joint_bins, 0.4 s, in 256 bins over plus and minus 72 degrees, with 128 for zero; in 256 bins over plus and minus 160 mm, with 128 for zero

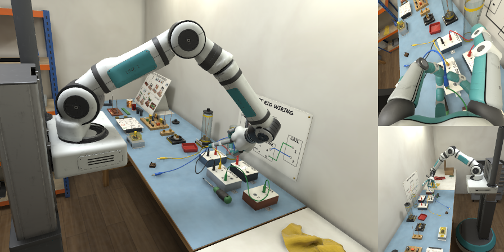R joints 21 51 87 54 72 27, 639 -13 197, 7 80 -60, 20 -60 -77, 5, tips 0 -2 131, 89 -29 145, 13 15 130, -7 5 131, -89 -29 145. Torso joints 784. Base. Camera -39 -802 665, 47 80 -36, 87 -48 7

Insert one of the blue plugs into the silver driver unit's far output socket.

127 151 112 137 130 123 0 128 128 128 128 128 128 128 128 128 128 128 128 128 128 128 128 128 128 128
